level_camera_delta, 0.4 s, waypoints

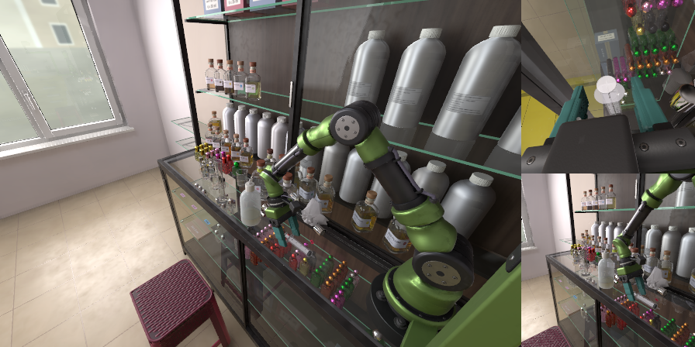R 96 550 494, 29 90 -32, 73 0 68, 56. Camera 570, 0 52 85, 100 0 0

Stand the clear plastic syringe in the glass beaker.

R500500500500500500476
